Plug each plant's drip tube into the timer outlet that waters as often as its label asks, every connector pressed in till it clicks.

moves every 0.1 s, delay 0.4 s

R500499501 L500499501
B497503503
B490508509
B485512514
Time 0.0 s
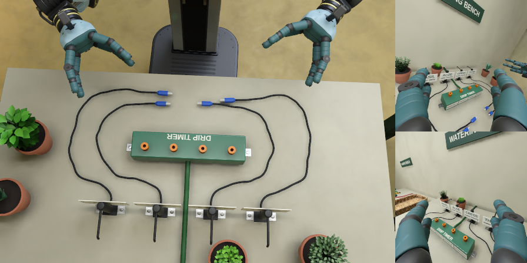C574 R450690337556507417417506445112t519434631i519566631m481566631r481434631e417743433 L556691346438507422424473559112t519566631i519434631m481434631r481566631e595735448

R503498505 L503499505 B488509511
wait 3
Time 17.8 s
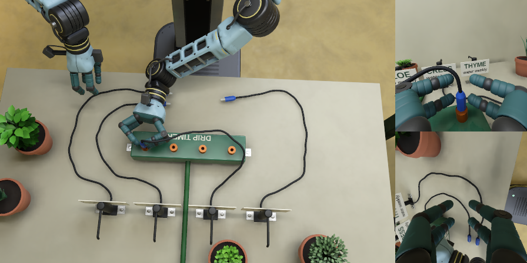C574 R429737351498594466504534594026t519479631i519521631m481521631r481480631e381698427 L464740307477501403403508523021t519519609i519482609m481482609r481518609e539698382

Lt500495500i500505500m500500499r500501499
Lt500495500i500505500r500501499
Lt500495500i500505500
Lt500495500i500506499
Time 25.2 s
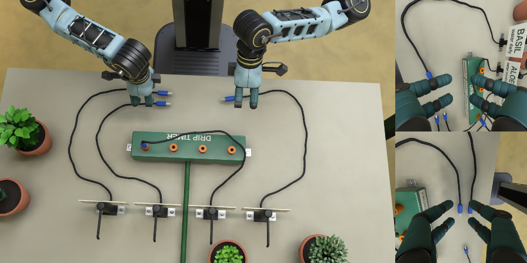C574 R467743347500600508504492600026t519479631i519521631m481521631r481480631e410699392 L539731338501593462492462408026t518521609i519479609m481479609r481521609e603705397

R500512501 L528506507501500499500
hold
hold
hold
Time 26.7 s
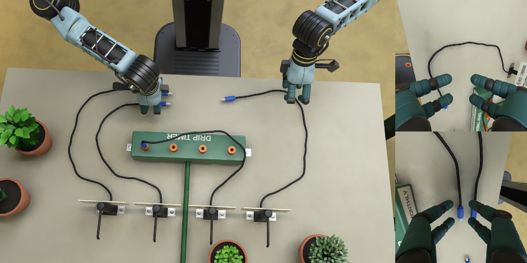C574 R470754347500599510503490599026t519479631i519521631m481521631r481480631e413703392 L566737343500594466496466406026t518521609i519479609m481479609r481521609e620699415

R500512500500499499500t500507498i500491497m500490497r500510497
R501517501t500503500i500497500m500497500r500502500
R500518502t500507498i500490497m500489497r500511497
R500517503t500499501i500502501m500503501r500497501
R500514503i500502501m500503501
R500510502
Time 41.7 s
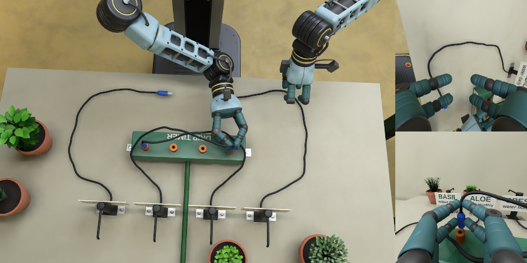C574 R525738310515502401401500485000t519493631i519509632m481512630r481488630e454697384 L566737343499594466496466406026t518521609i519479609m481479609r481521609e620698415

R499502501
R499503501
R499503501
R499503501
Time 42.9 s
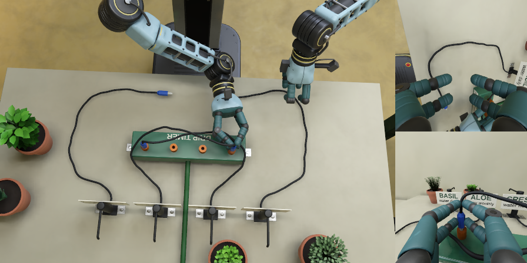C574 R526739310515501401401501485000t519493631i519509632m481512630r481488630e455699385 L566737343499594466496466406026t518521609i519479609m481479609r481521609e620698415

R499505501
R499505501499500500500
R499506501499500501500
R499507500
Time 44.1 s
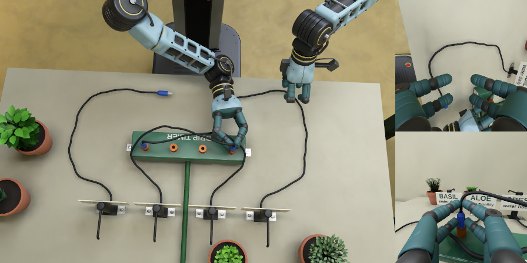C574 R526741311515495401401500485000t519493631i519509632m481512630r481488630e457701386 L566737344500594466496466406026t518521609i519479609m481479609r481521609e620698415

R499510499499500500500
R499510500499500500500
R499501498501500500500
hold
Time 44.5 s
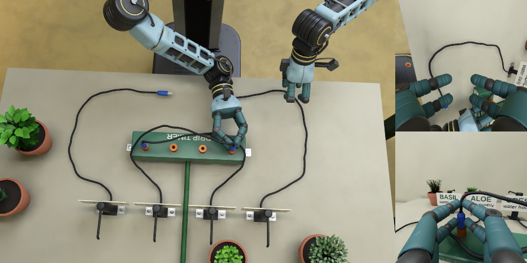C574 R526741311515492401401500485000t519493631i519509632m481512630r481488630e458702386 L566737344499594466496466406026t518521609i519479609m481479609r481521609e620698415

hold
hold
hold
hold
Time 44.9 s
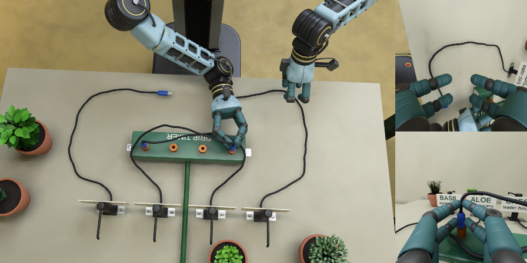C574 R526741311515492402401500485000t519493631i519509632m481512630r481488630e458702386 L566737344499594466496466406026t518521609i519479609m481479609r481521609e620698415

R499502498503500500500
R499502497505500500500
R499502496507500500500
R499502496507500500500
R499504496
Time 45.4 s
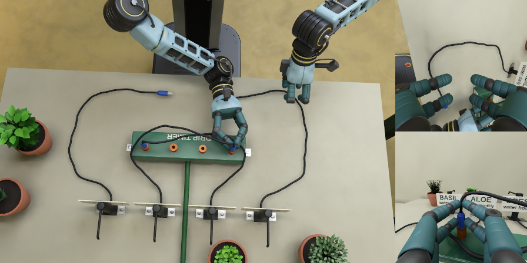C574 R526741311515493401401500485000t519493631i519509632m481512630r481488630e457702386 L566737343499594466496466406026t518521609i519479609m481479609r481521609e620698415

R499506497503500500500
R499507498
R499509498
R499510498
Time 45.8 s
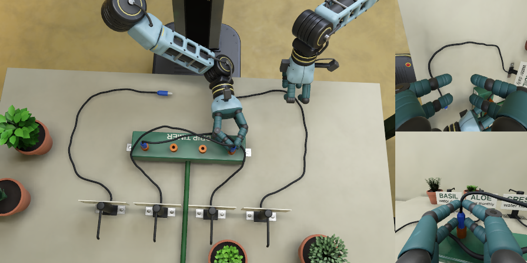C574 R526741310515500401401501485000t519493631i519509632m481512630r481488630e456700385 L566737344500594466496466406026t518521609i519479609m481479609r481521609e620698415

R499512498
R499513498
R499512498
R499512498
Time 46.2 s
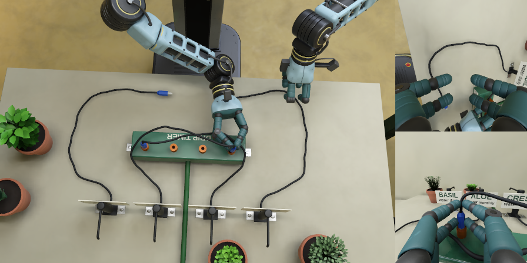C574 R526741310515501401401501485000t519493631i519509632m481512630r481488630e456700385 L566737344500594466496466406026t518521609i519479609m481479609r481521609e620698415

R499513498
R499515498
R499516497
R499517497
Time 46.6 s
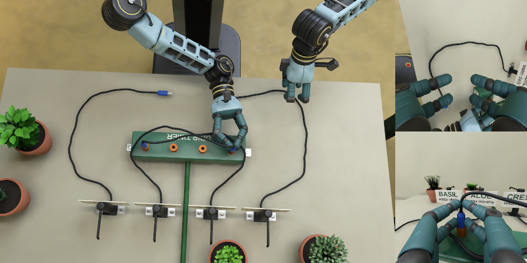C574 R526742310515500401401501485000t519493631i519509632m481512630r481488630e457701386 L566737344500594466496466406026t518521609i519479609m481479609r481521609e620698415

R500502497501500500500
R500502497502500500500
hold
hold
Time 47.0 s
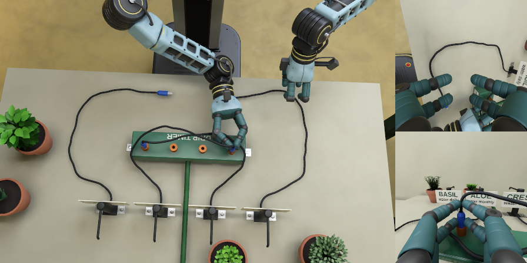C574 R526742310515499401401501485000t519493631i519509632m481512630r481488630e457702386 L566737344500594465496465406026t518521609i519479609m481479609r481521609e620698415

hold
hold
R499501497501500501500i500453455m500456462r500544462
R499500497t500525483i500461470m500464475r500536475
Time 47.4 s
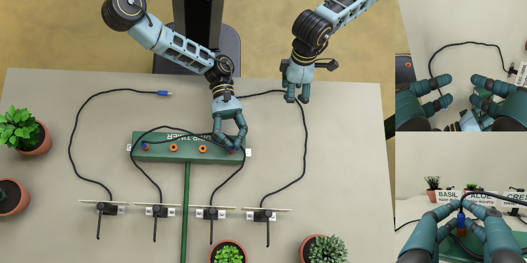C574 R526742310515500401401501485000t519493631i519509632m481512630r481488630e456701386 L566737343500594466496466406026t518521609i519479609m481479609r481521609e620698415

Rt500505495i500486491m500486493r500514493
R499500498t500490500i500507499m500505501r500495501
Rt500488500i500511499m500508501r500492501
Rt500487501i500513500m500508501r500492501
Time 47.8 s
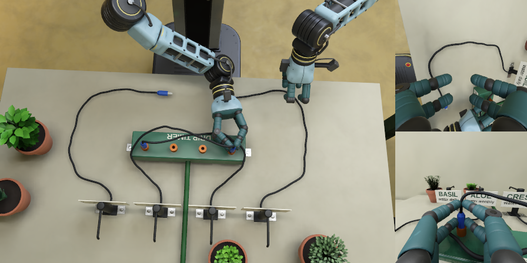C574 R526742310515501401401501485000t519493631i519509632m481512630r481488630e456700385 L566737344500594466496466406026t518521609i519479609m481479609r481521609e620698415

Rt500493501m500507501r500493501
Rt500499500i500503500m500502500r500497500
Rr500500501
Rm500499500r500501500
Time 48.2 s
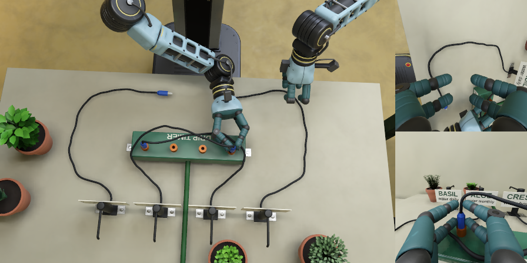C574 R526742309515502401401501485019t519482631i519517631m481518631r481482631e456700385 L566737343499594466496466406026t518521609i519479609m481479609r481521609e620698415

R498499502m500499500
hold
hold
hold
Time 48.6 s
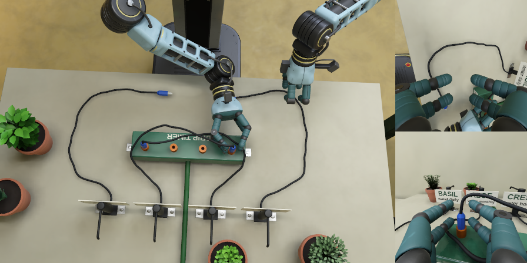C574 R526742309515502401401501485024t519480631i519520631m481521631r481479631e456700385 L566737343500594466496466406026t518521609i519479609m481479609r481521609e620698415

R497495512501501499500t500499500i500501500m500501500r500499500
R495491523502502497500
R492486530507507491500
R491483530511513485500
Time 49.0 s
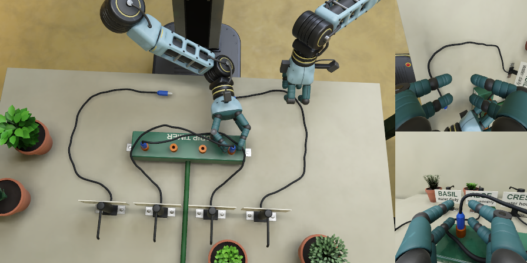C574 R525742309515502401401501485024t519480631i519520631m481520631r481480631e456700385 L566737343499594466496466406026t518521609i519479609m481479609r481521609e620698415

R490482526515517480500
R489483521517519478500 L499500501
R487484518517519477500 L495500502
R484485516517519477500 L489499503
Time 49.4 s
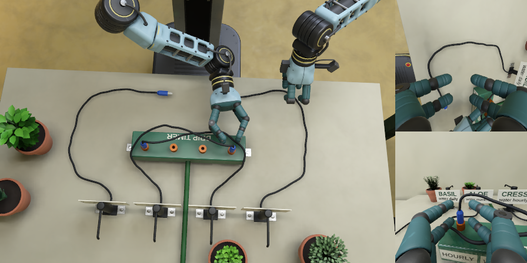C574 R523737318507509401401512495025t519479631i519521631m481521631r481479631e452698384 L566737343499594466496466406026t518521609i519479609m481479609r481521609e620698415

R481486514517520477500 L482499505
R479487513518520478500 L477499506501499500500
R477488512518520478500 L474500507
R474488512517519478500 L473500506501499500500
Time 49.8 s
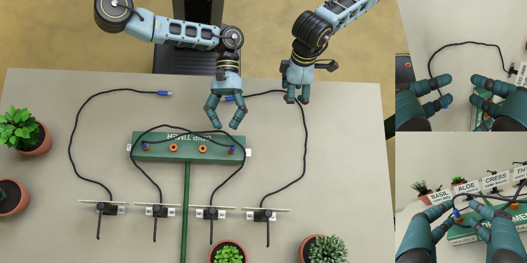C574 R519733324492527404407533516025t519479631i519521631m481521631r481479631e450699384 L565737343499594466496466406026t518521609i519479609m481479609r481521609e619699415

R471490512517519477500 L473501507501499500500
R467491512517519478500 L473501507502498500500
R463492513517519478500 L473502507502498500500
R459494513517519478500 L473503507502498500500
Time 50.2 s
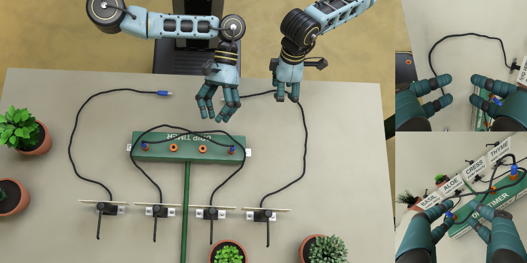C574 R512730328482549415425549544025t519479631i519521631m481521631r481479631e446700384 L557738345500594467497467406026t518521609i519479609m481479609r481521609e616702410

R454496514517519479500 L474505506502498500500
R449498514516518480500 L474506507502498500500
R444500515516517481500 L475508506502498500500
R440502515515516482500e448504518 L476510506502498500500
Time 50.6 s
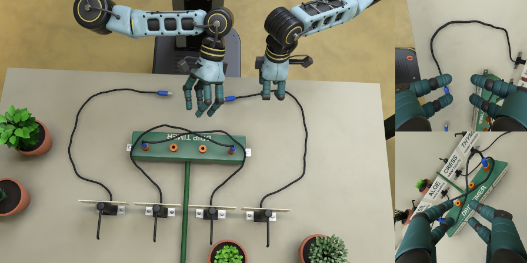C574 R501728332481569430450554568025t519479631i519521631m481521631r481479631e437704385 L549738347500595469499469405026t518521609i519479609m481479609r481521609e610705405

R437504516513515483500e440494521 L477512506502498500500
R434506516512513485500e437491527 L478515506502499500500
R433508517511512487500 L481518505502499500500
R431510517510510489500 L484520505502499500500
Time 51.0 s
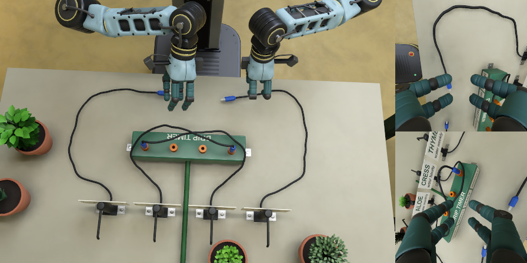C574 R481728337488586450480547586025t519479631i519521631m481521631r481479631e423708390 L539742349501596471501471404026t518521609i519479609m481479609r481521609e604709400

R431511518508508491500 L488522504
R431512518506506493500 L491524504501499500500
R432513518504504496500 L494525503
R434514517 L496525502
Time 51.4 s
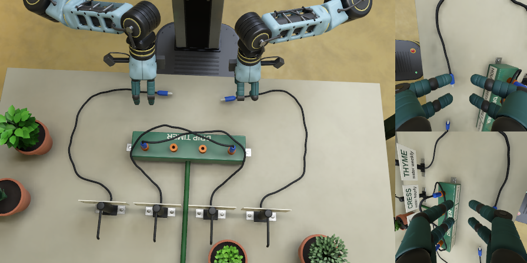C574 R462730342495592460496539592025t519479631i519521631m481521631r481479631e403706400 L534747350502596474502474404026t518521609i519479609m481479609r481521609e599712398

R446512514 L498521501
R460509510 L499515501
R478505506 L500509501
R490502503
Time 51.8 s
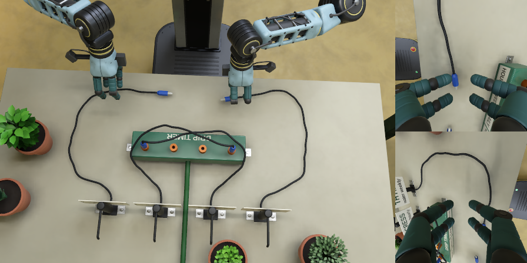C574 R439735348499594466504534594025t519479631i519521631m481521631r481479631e386702418 L531755351502597475503475403026t518521609i519479609m481479609r481521609e597715399

hold
hold
hold
hold
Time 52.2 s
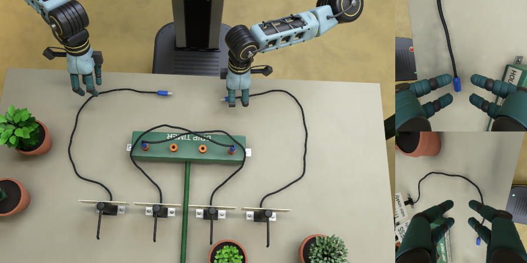C574 R428737350499594466504534594025t519479631i519521631m481521631r481479631e381698427 L531759351502597475503475403026t518521609i519479609m481479609r481521609e597716400

hold
R502499501 L501499501
R503500500 L502499501
hold
R502500500
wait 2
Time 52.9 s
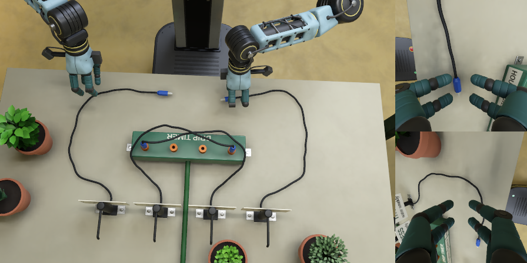C574 R428737350499594466504534594025t519479631i519521631m481521631r481479631e381698427 L531759351502597475503474403026t518521609i519479609m481479609r481521609e597716400

L501500501500499500500
L501504503500495501500
L502508506500491501500
L502514505500490501500
L502516503500492501500
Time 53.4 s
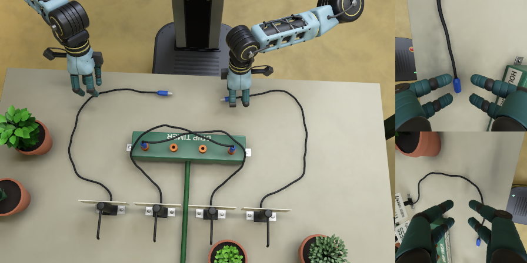C574 R429738350499594466504534594025t519479631i519521631m481521631r481479631e381698426 L531759351502597475503474403026t518521609i519479609m481479609r481521609e598716400

L501516500
L501514499t500495500i500505500m500505500r500495500
L501511499
L501507499i500505500m500505500r500495500
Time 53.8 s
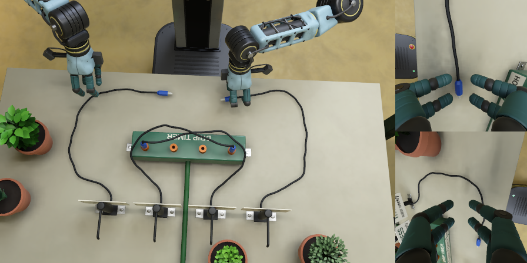C574 R429738350499594466504534594025t519479631i519521631m481521631r481479631e381698426 L532762352503597475512475404026t518521609i519479609m481479609r481521609e597718401

L501505500t500495500i500505500m500505500r500495500
L501504501t500495500i500505500m500505500r500495500
L501505501t500495500i500505500m500505500r500495500
L501505501t500495500i500505500m500499500r500501500
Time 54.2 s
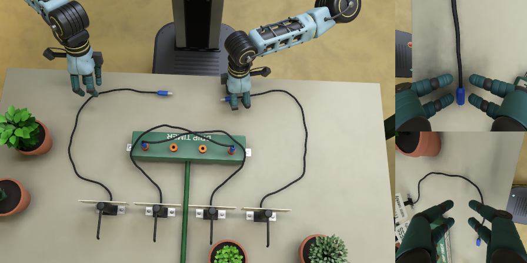C574 R429738350499594466504534594025t519479631i519521631m481521631r481479631e381698426 L532767352504597475515475404017t518517609i519483609m481483609r481517609e597719402

L501506500t500495501i500504501
Lt500495500i500504501m500498501r500500499
Lt500495500i500504501
Lt500500499i500502501
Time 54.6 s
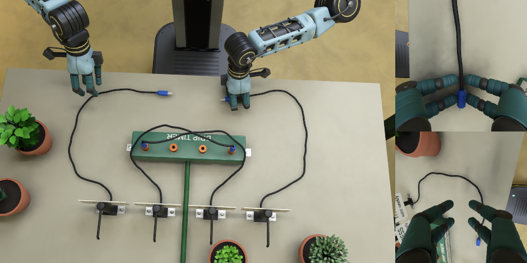C574 R429738350499594466504534594025t519479631i519521631m481521631r481479631e381698426 L532768352503597475515475404006t518511609i519489608m481488608r481515610e597719402

Lt500494495i500509494m500508496r500489494
Lt500488488i500517485m500517487r500481484
Lt500483483i500521476m500522479r500476476
L501504501t500484485i500521478m500520481r500477478
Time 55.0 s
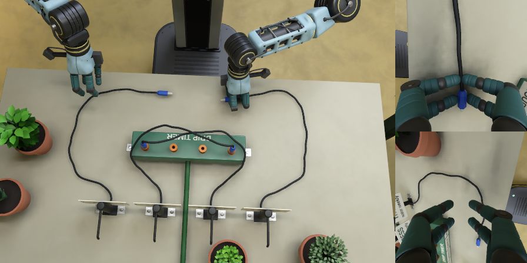C574 R429738350499594466504534594025t519479631i519521631m481521631r481479631e381698426 L532768352504597475515475404000t518508610i519491608m481487607r481516609e597719402

L501501501i500520479
L500490501499500499500t500486487i500519481m500519483
L499476500498501498500
L496458497495505494500
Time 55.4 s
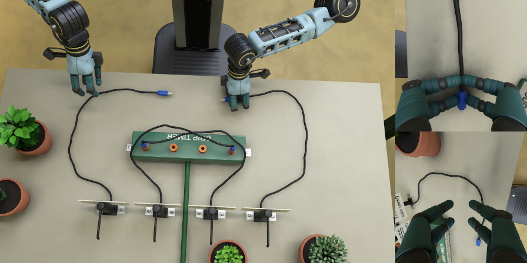C574 R429738350499594466504534594025t519479631i519521631m481521631r481479631e381698426 L532769351503597475515475404000t519507607i519494606m481490605r481514607e597719402

L492446494492509490500
L487442490490513486500m500520482
L484443487488515483500
L481448485486517481500
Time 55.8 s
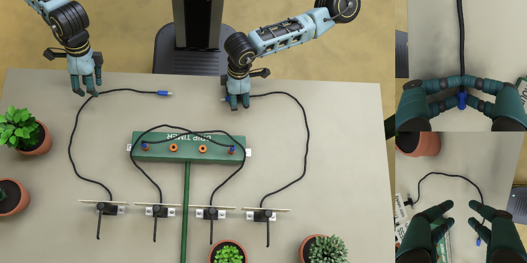C574 R429738350499594466504534594025t519479631i519521631m481521631r481479631e381698426 L531765351504596474514473405000t519506607i519494606m481489606r481513608e596718400

L479454484485518481500e474467469
L478459482484519480500e476458470
L478463481484519480500e476456473
L478468480484519480500
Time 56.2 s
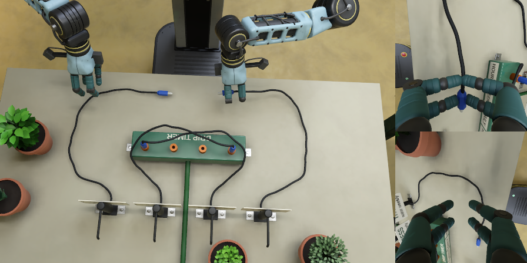C574 R429738350498594466504534594025t519479631i519521631m481521631r481479631e381698426 L527746347514591461495462408000t519506607i519494606m481489606r481513608e589711391

L477471479484519480500
L477475479484520479500
L477477479484520479500
L477480478483520479500
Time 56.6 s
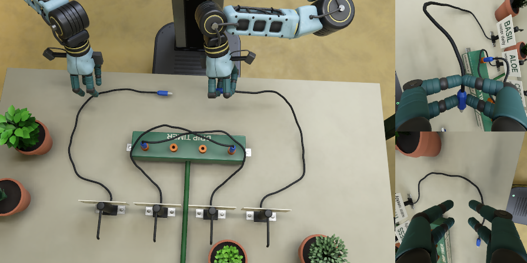C574 R429738350498594466504534594025t519479631i519521631m481521631r481479631e381698426 L519731340524576439462450422000t519506607i519494606m481489606r481514608e581698382

L477483478483520480500
L476486478483520480500
L476488478483520479500
L476491477484521479500
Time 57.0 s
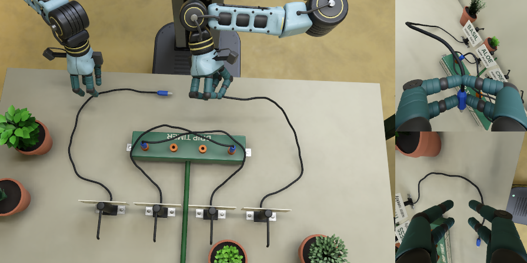C574 R429738350499594466504534594025t519479631i519521631m481521631r481479631e381698426 L511722331525557422434451443000t519506607i519494606m481489606r481514608e574690378

L476494477484521479500
L476499476484521479500
L476503476483521479500
L476509476483521480500
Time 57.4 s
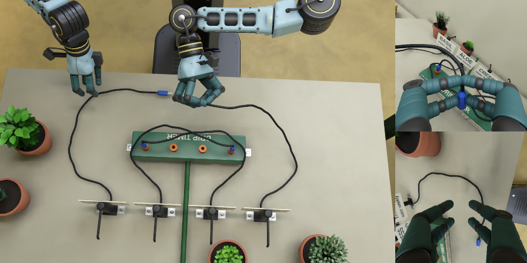C574 R429738350499594466504534594025t519479631i519521631m481521631r481479631e381698426 L502718323517535408413461470000t519506607i519495606m481489606r481514608e569685376

L476517476484520480500
L478530478487518483500
L481541480490514486500
L487542487494509492500e483528503
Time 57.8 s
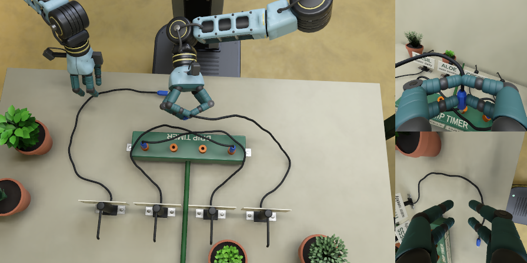C574 R429738350499594466504534594025t519479631i519521631m481521631r481479631e381698426 L495717315503517402403479494000t519506607i519495606m481489606r481514608e565682376

L493537494497505496500e488527504
L498524499e493519503
Le498510502
hold
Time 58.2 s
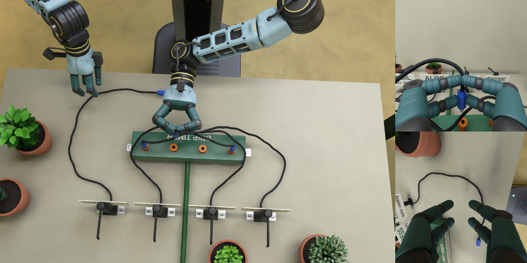C574 R429738350499594466504534594025t519479631i519521631m481521631r481479631e381698426 L486728307485502401401500515000t519506607i519495606m481489606r481514608e558687376

hold
hold
hold
hold
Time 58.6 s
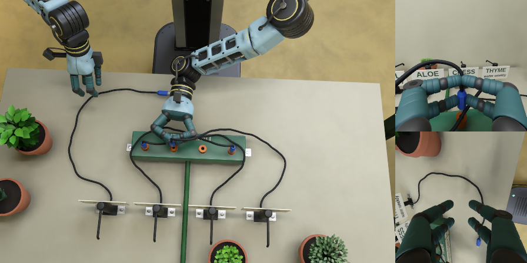C574 R429738350499594466504534594025t519479631i519521631m481521631r481479631e381698426 L485734306483501401401501517000t519506607i519495606m481489606r481514608e557692377

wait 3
L502501501
L502503501500500501500
L502505500500500502500
L502506500
L501507501
L501507501
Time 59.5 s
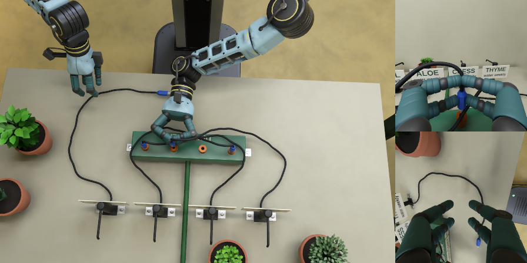C574 R429738350499594466504534594025t519479631i519521631m481521631r481479631e381698426 L486735306483502401401501517000t519506607i519495606m481490606r481514608e557692377

L501507501
L501507501
L501507501
L501507501
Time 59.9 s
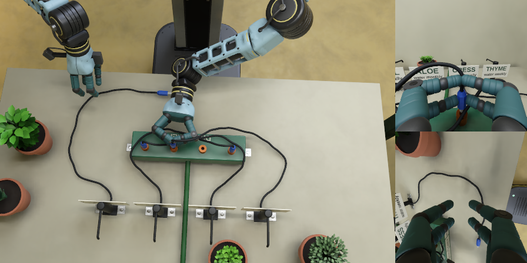C574 R429738350499594466504534594025t519479631i519521631m481521631r481479631e381698426 L486737306483502401401499517000t519506607i519495606m481490606r481514608e557694377

L501509501
L501510501500500500500
L501511501
L501511501
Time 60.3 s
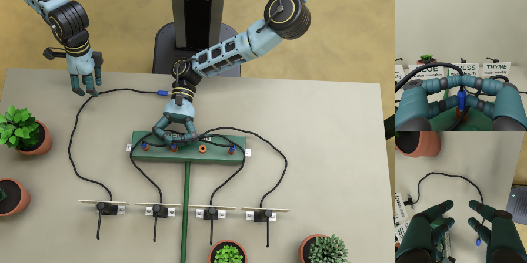C574 R429737350499594466504534594025t519479631i519521631m481521631r481479631e381698426 L486739306483501401401499517000t519506607i519495606m481489606r481514608e556695378

L501513501
L501515500
L501516500
L501515500t500486487
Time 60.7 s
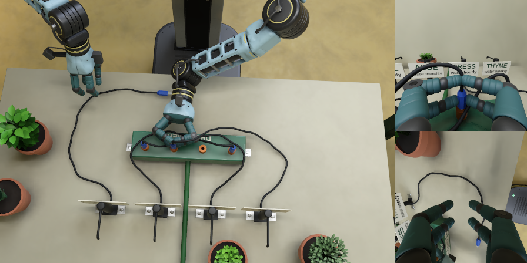C574 R429737350499594466504534594025t519479631i519521631m481521631r481479631e381698426 L486740306484501401401499516000t519506607i519495606m481490606r481514608e555696378

L502517501
L501501498
L501501499
Lm500520481
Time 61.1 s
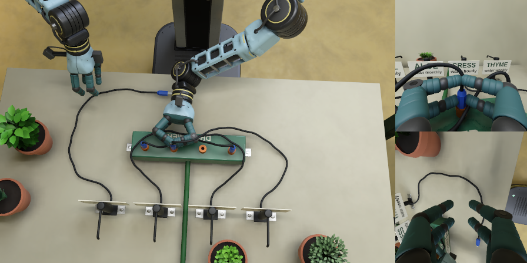C574 R429737350499594466504534594025t519479631i519521631m481521631r481479631e381698426 L486741306484501401401499516000t519506607i519495606m481489606r481514608e555697378

hold
R501499501
hold
hold
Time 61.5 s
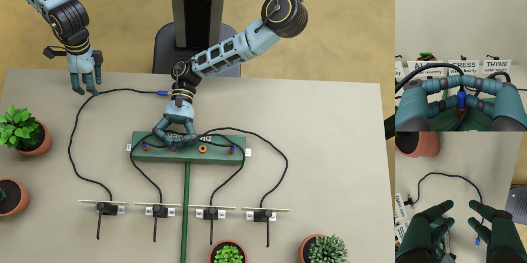C574 R429738350499594466504534594025t519479631i519521631m481521631r481479631e381699426 L486741306483502401401499517000t519506607i519495606m481489606r481513608e555697378

L502501501t500489489i500516484m500518484r500480481
L502499502t500499496i500504494m500508494r500489491
Lt500510501i500490501m500495501r500502499
Lt500513502i500486503m500491503r500506501
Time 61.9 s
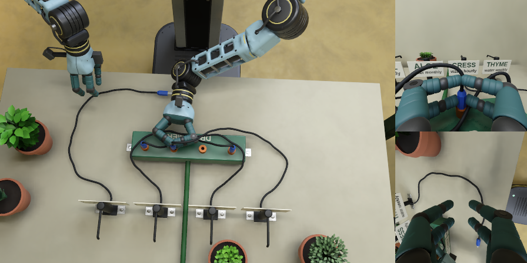C574 R429738350499594466504534594025t519479631i519521631m481521631r481479631e381698426 L486741306483502401401499517000t519506607i519495606m481489606r481514608e555697378

L501499501t500513502i500484504m500490503r500506501
Lt500511502i500490503m500492503r500505501
Lt500505501i500496501m500497501
L501499501t500500501
Lt500498500m500501500
